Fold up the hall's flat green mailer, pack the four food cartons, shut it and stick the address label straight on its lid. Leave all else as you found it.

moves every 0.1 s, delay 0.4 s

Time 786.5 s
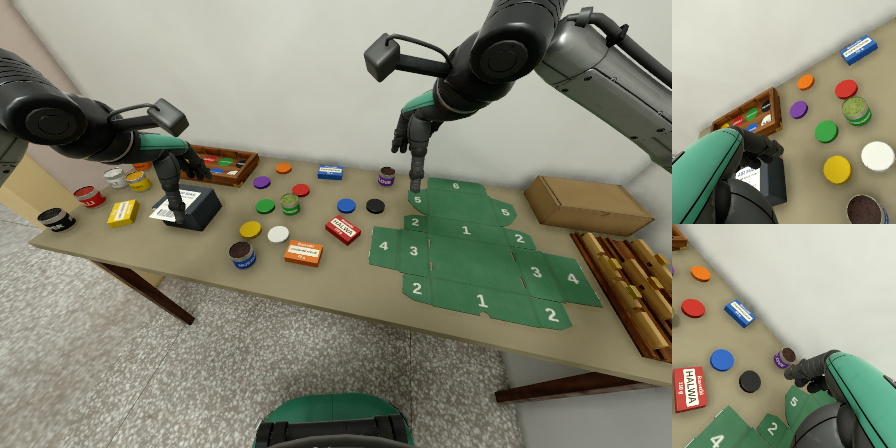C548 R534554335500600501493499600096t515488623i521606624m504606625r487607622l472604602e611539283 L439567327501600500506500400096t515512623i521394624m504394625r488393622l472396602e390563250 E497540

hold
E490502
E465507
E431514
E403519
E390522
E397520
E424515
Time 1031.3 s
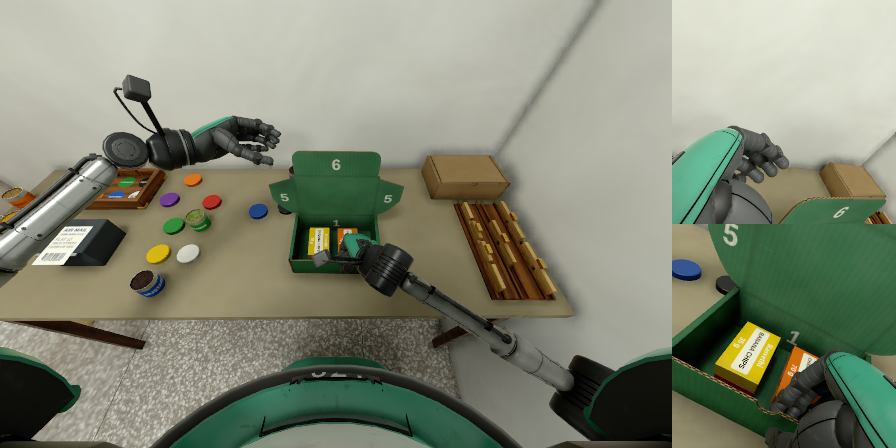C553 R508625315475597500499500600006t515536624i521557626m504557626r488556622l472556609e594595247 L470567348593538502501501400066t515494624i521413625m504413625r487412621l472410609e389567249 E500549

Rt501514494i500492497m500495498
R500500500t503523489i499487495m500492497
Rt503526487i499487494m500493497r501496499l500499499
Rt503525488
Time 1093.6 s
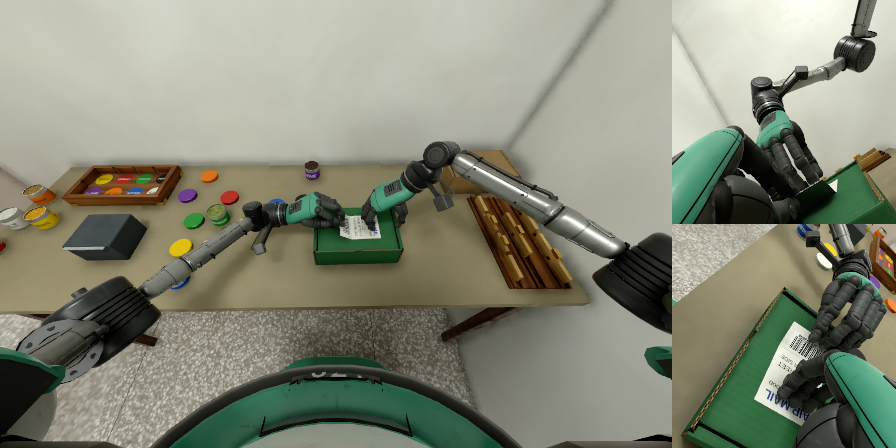C553 R535617340513599501401513498049t515514624i521579625m504578625r487580622l473582609e606565279 L505616339587550502450587499000t515460624i521449626m505447624r487449622l473450609e422586270 E500549

R489505499m500510502
R489505498499500499500i500505500
R489505498i500506500m500512502
Ri500506500m500512502 Lt501489496i500507497r501505498
R497505499499500499500i500506500m500513502
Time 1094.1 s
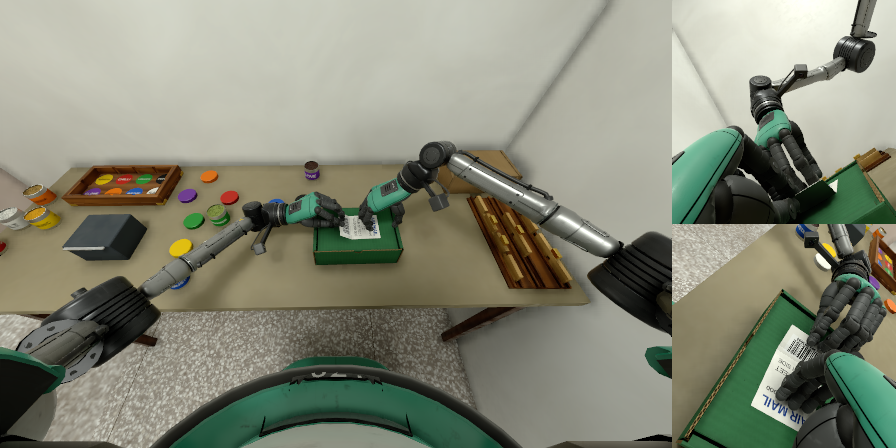C553 R532617340513599501401513498047t515514624i521576626m504575625r487580622l473582609e604566280 L505616339587550502450587499000t515460624i521449626m505447624r487449622l473450609e422586270 E500549

hold
Rm500513502
Lt501492497i499506498r501504498
Rm500513502 L500499500t500497499i500502499r500501499
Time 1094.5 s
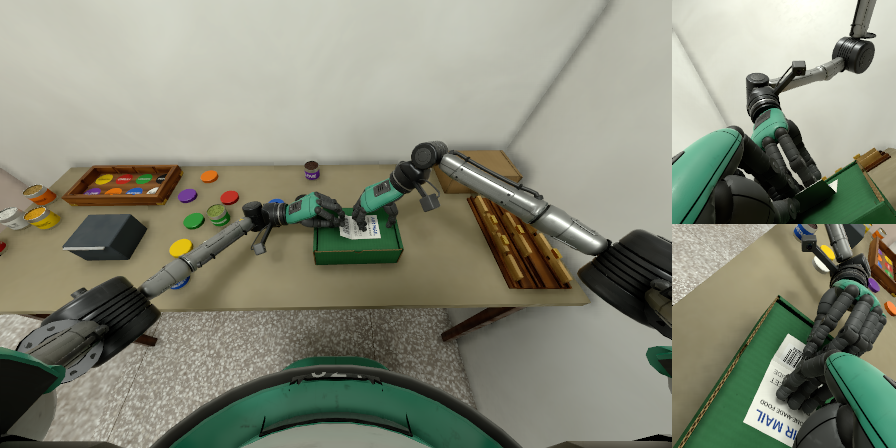C553 R529617340513599501401513499049t515514624i521578625m504577625r487580622l473582609e603566281 L505616339587550502450587499000t515460624i521449626m505447624r487449622l473450609e422586270 E500549

L501498500t500501500i500499500m500499500r500499500l500499500
Ri499503500 L501498500t500501500i500498500m500498500r500498500l500498500
Rm500513502 L500498500t500502500i500498500m500497500r500498500l500497500
Ri499502501m500513503 L500497500t501503500i500497500m500497500r500497500l500497500
Rm501513503 L501497501t501506500i500493500m500494501r500493500l500494500
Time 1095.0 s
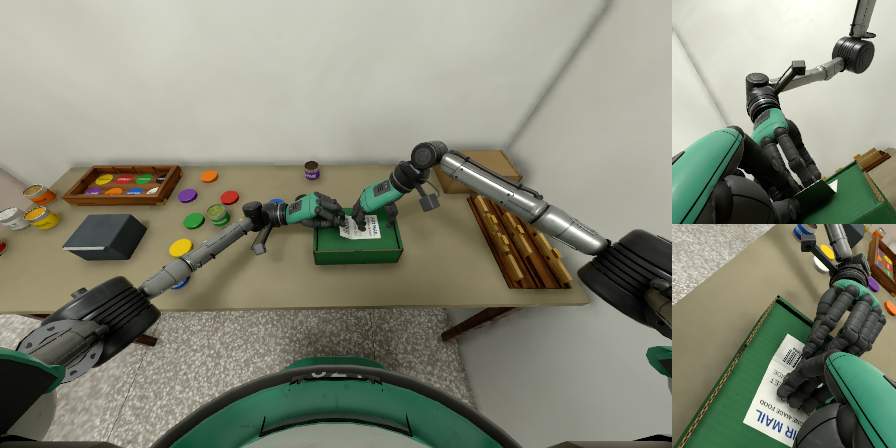C553 R529617340513599501401513499050t515514624i521580625m504578625r487580622l473582609e602566281 L505616339587550502450587499000t514460624i521449626m505447624r487449622l473450609e421586270 E500549

L501497501t502511500i500487500m500488501r500488500l500486500
L501497501t502516499i500485500m500485501r500485500l499484500
Ri500501500 L501497501t503515499m500490501r500490500l500490500
Lt503511499m500497501r500493500l500492500
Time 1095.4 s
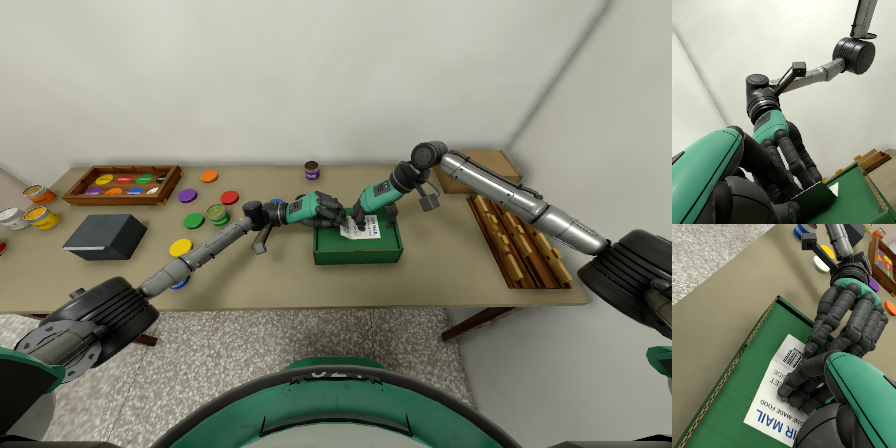C553 R529617340513599501401513499051t515514624i521580626m504580625r487580622l473582609e602566281 L506615339587550502450587499005t513464625i521446626m505444624r487446622l473447609e421586270 E500549

L500499500
R499505499m500511502 Lt502503500l500496500
Ri500500499 L498500500t502501500m499499500
hold
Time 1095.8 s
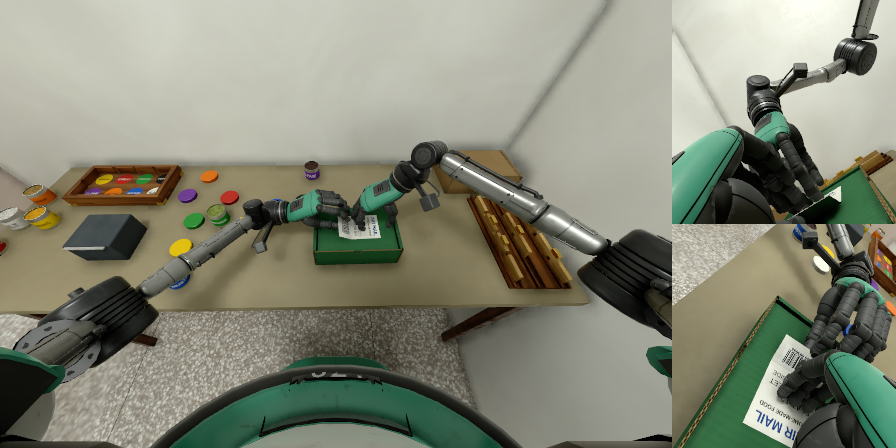C553 R529617340513599501401513499051t515514624i521580626m504580626r487580622l473582609e602566281 L507614339587550502450587499035t514480624i521431626m505429625r487431622l472432609e421586270 E500549

Lt502499501
Ri500499500 L497500500t502498501
Rm500510502 L495500500t502498501
L494500500t502497501
Rm499510502 L494500501t502497500
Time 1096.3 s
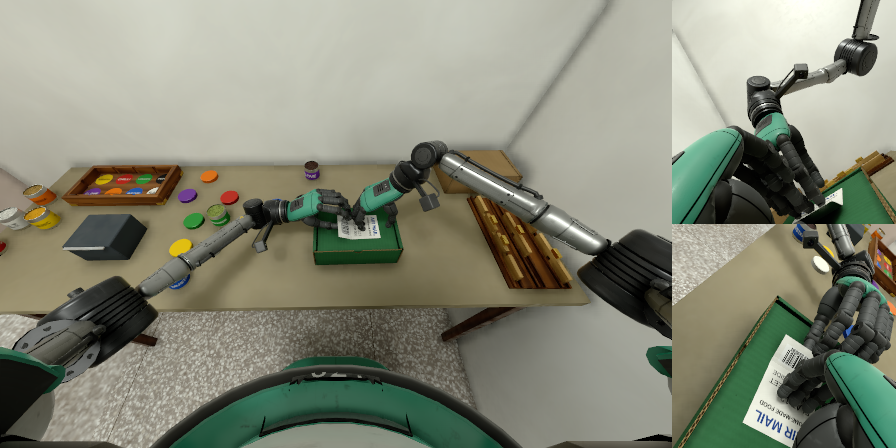C553 R529617340513599501401513499051t515514624i521580625m504580625r487580622l473582609e602566281 L507613339587550502450587499037t515482623i521430626m504430625r487429622l472427609e421586270 E500549

Rm499509502 L494500501t501497500
Rm499508502 L495500501t499498500
L495500500
R500506500 L496500500
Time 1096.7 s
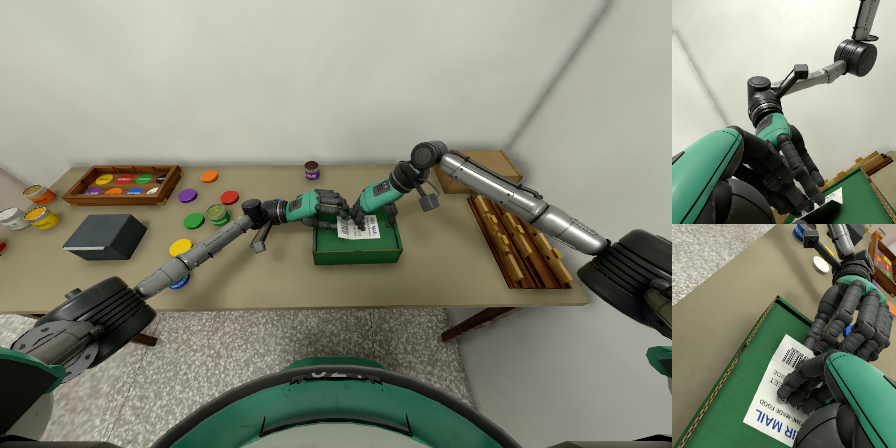C553 R529617340513599501401513499051t515514624i521579625m504581625r487580622l473582609e602566281 L505614339587550502450587499035t516479625i521430626m504429625r487429622l472427609e420585269 E500549

Rm500507502
L499501501t499500500
hold
hold
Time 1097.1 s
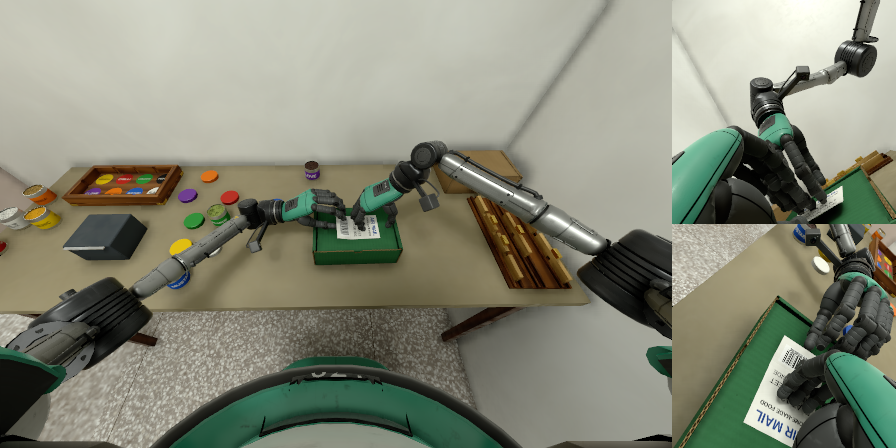C553 R529617340513599501401513499051t515514624i521579625m504581625r487580622l473582609e602566281 L503613339587550502450587499032t516477625i521430626m504429625r487429622l472427609e419585269 E500549

hold
Rm500507502
hold
L500500501
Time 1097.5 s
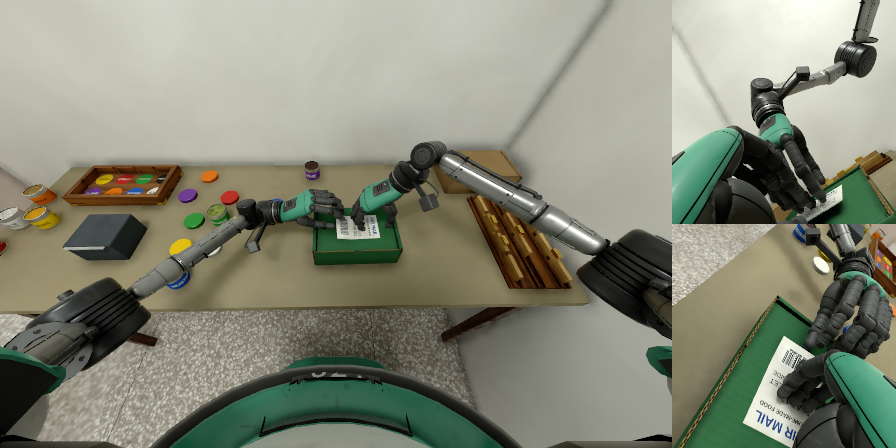C553 R529617340513599501401513499051t515514624i521579625m504580625r487580622l473582609e602566281 L503614339587550502450587499032t515477625i521430626m504429625r487429622l472427609e419585269 E500549

hold
Rm499506502
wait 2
L490499501499500504500
L480497500499499509500
L474496500500499511500
L474496499500499510500
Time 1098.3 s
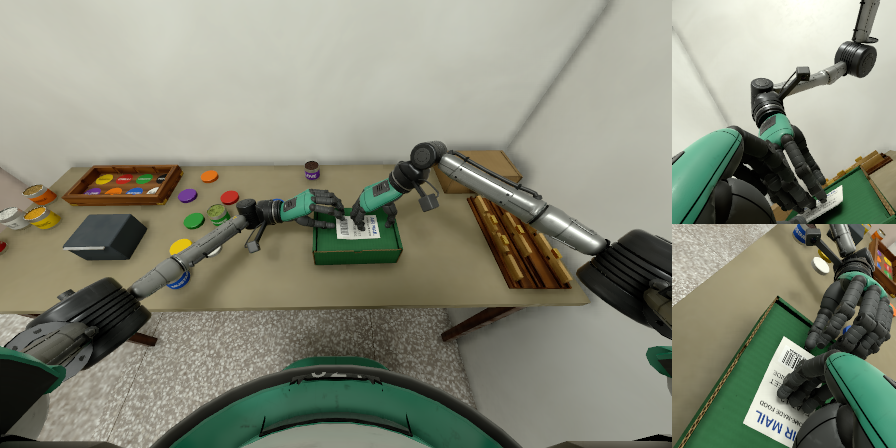C553 R529617340513599501401513499051t515514624i521579625m504580625r487580622l473582609e602567281 L503614339587550502450587499032t515477625i521430626m504429625r487429622l472427609e419585269 E500549

L474496499500498510500
L476497499499498509500
L485498500499499506500
Rm500506501
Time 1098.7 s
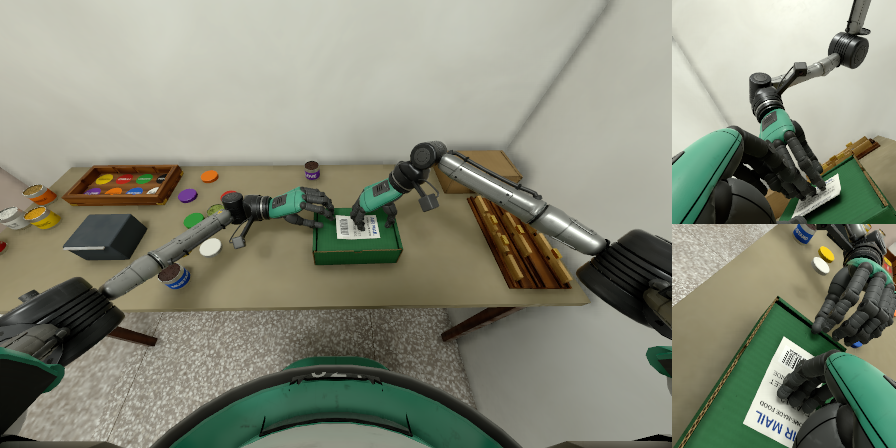C553 R529617340513599501401513498050t515514624i521579625m504580625r487580622l473582609e603567281 L491612338578563503437578497032t515477625i521430626m504429625r487429622l472427609e409580267 E500549

hold
hold
Rm500505502
L500501500
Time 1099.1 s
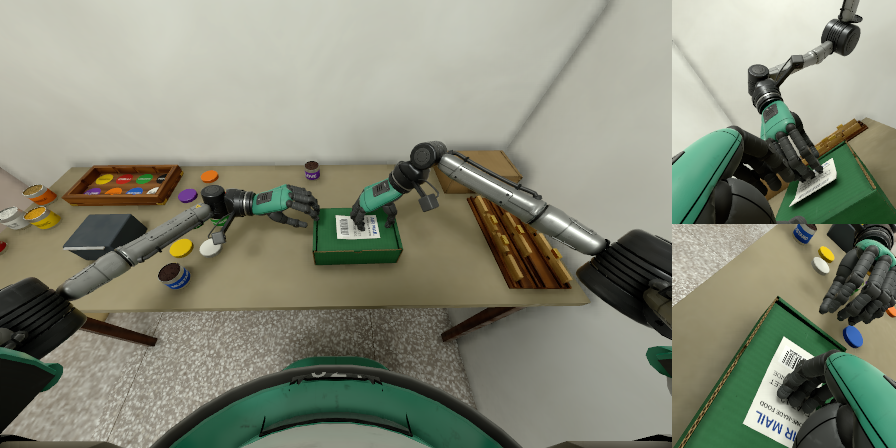C553 R529617340513599501401513499051t515514624i521579625m504580625r487580622l473582609e603567281 L486612338573569504432573495032t515477625i521430626m504429625r487429622l472427609e403576265 E500549

L500509500
R501506500 L501517500
L502519500
L503516500
Rm500505503 L505512500
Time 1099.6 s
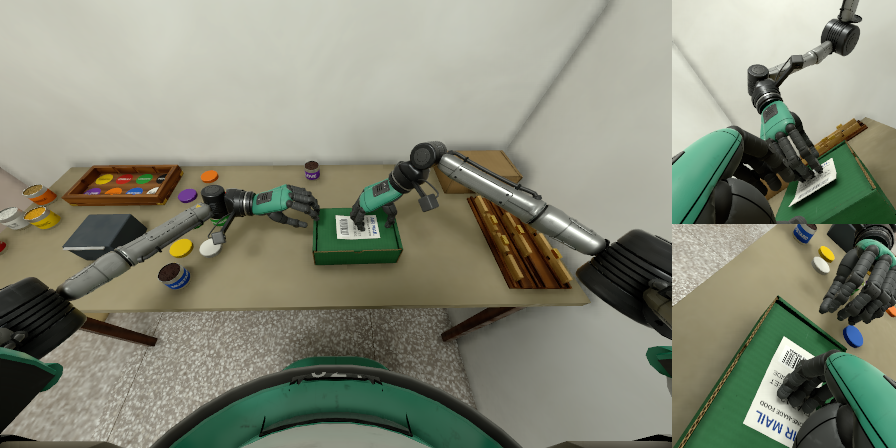C553 R529617340513599501401513499050t515514624i521579625m504580625r487580622l473582609e602567281 L486614338573568504432573496032t515477625i521430626m504429625r487429622l472427609e404576265 E500549

L506508501
R502506499 L505503501
hold
hold
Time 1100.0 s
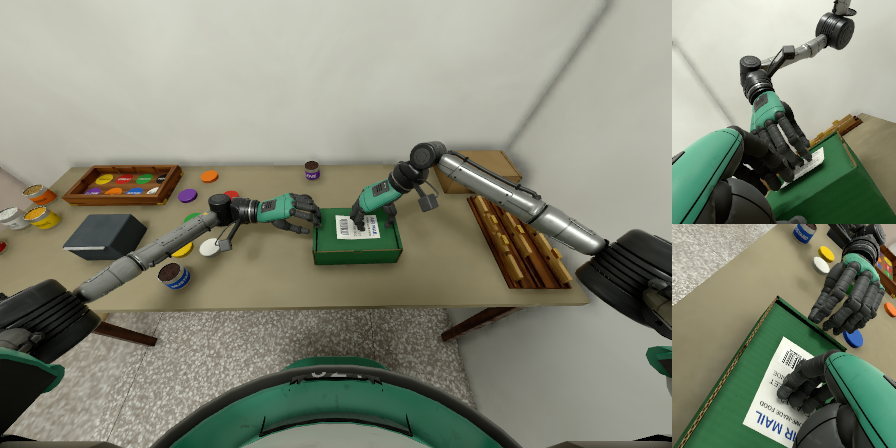C553 R529617340513599501401513498050t515514624i521579625m504579625r487580622l473582609e602567281 L487620337573568504432573496032t515477625i521430626m504429625r487429622l472427609e407579265 E500549

hold
R499506499m500506502
R495506499498500498500
R491505499
R488504499m501510502
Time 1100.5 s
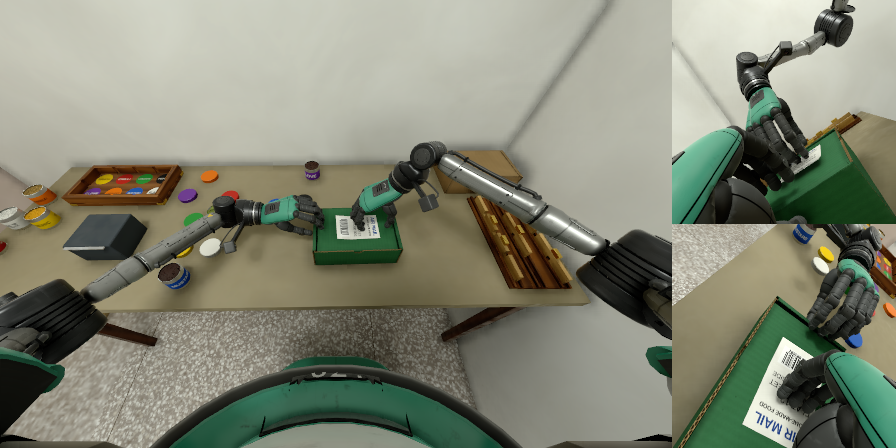C553 R529617340513599501401513499050t515514624i521579625m504579625r487580622l473582609e603567281 L489621337573568504432573496032t515477625i521430626m504429625r487429622l472427609e408579266 E500549

R486504498
R487504498m500512502
R487504498499499499500i500502500
R487504499m500512502
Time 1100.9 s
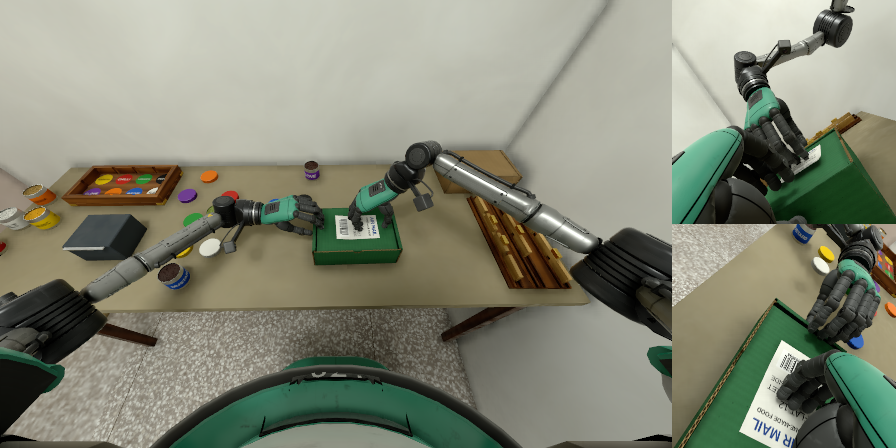C553 R525617339513599500401513499048t515514624i521578625m504576625r487580622l473582609e600567282 L488621337573568504432573496032t515477625i521430626m504429625r487429622l472427609e407579266 E500549

R487504499m500512502
R487504499i501502501m500513502
R488504499i500501500
R487504498499499499500i500500501
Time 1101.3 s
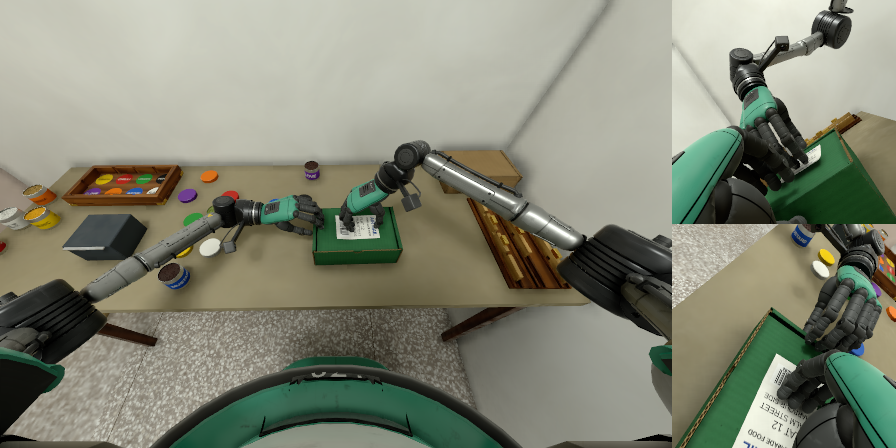C553 R520617339514599500401514498049t515514624i521579625m504577625r487580622l473582609e597568284 L488621337573568504432573496032t515477625i521430626m504429625r487429622l472427609e408579266 E500549

R487505498
R487504499i500499500
R490504499
Ri500502499
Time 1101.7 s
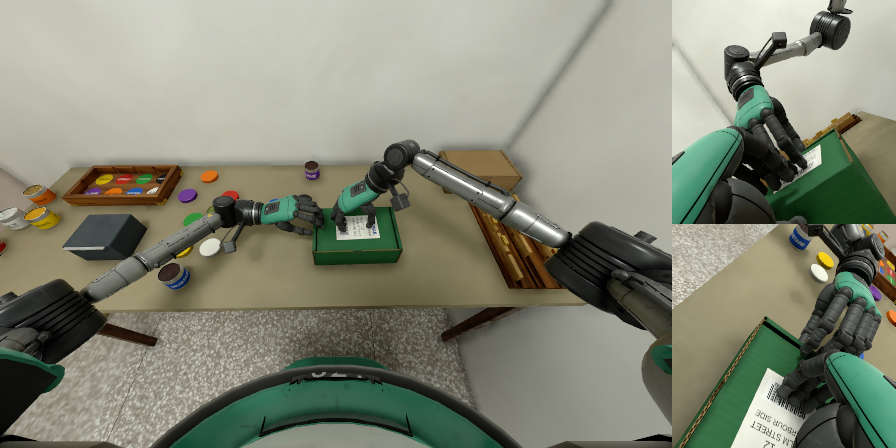C553 R515617339514599500401514498051t515514624i521580625m504580625r487580622l473582609e593569286 L488621337573568504432573496032t515477625i521430626m504429625r487429622l472427609e407579266 E500549

Ri500501500m500511503
hold
hold
R501484499m499512502 L489490499m501498501
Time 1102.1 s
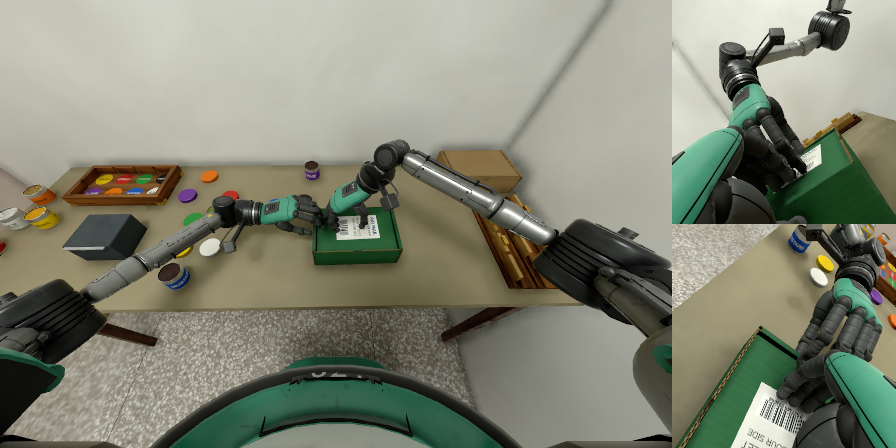C553 R511617338514599500401514497050t515514624i521579625m504579625r487580622l473582609e591569287 L488621337573568504432573495032t515477625i521430626m504431625r487429622l472427609e408579266 E500549

R506467498499500499500 L479480498500499501500
R520467496500502500500m500499499 L477479494500497503500m500499500
R536481492500504502500m500491498 L481485488499495505500
R548492489500506503500m500491498 L485488485499493507500m500501500e475485478
R553497488500506504500m500494499 L487489485499493508500m500501500
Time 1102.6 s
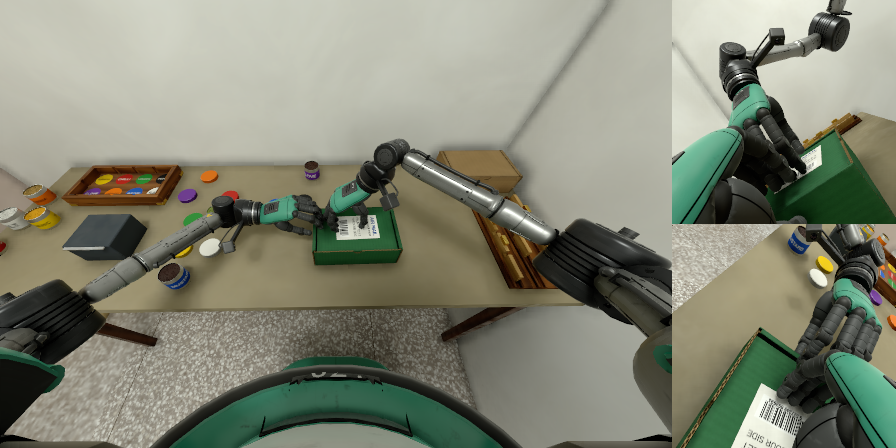C553 R512612338514599500401514497055t515514624i521580626m504588628r487580622l473582609e592567287 L485618337573569504432573495032t515477625i521430626m504429626r487429622l472427609e403577263 E500549

R554498489500506504500 L486490485499493508500
R553499490500506504500 L485491484498493508500
R553499489500506503500 L485491484498493507500
R553499489500506503500 L486490485499493507500
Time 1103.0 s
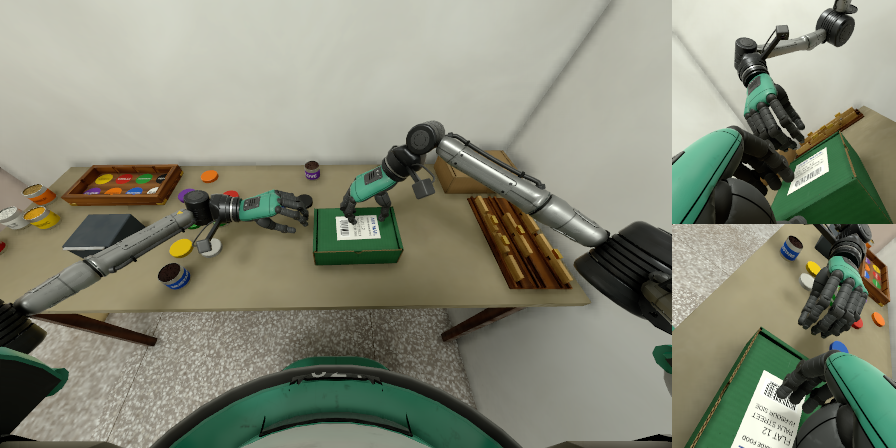C553 R528605335511599499401511504051t515514624i521580626m504581626r487580622l473582609e608564277 L478612332566575509426567489032t515477625i521430626m504429626r487429622l472427609e393570255 E500549

R553499489500506503500 L487490485499493508500
R550499490500505503500 L488491486499494507500
R532499494500503502500 L492495491499497504500
L497498497
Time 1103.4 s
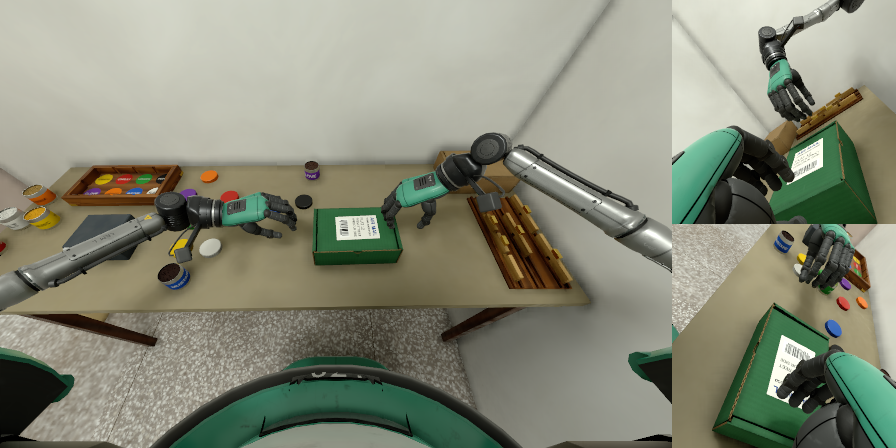C553 R551605330505600499401505513051t515514624i521580626m504579625r487580622l473582609e623557261 L471608325556582513421557479032t515477625i521430626m504430626r487429622l472427609e384559246 E500549

R500500500
hold
hold
hold
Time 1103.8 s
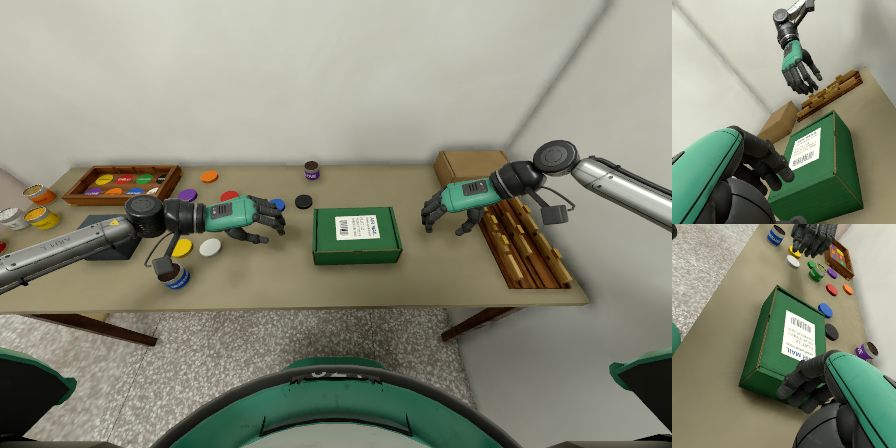C553 R567604328501600500402501519051t515514624i521580626m504579625r487580622l473582609e628550252 L467605321548587516418550472032t515477625i521430626m504430626r487429622l472427609e380551243 E500549

R500500500
hold
hold
hold
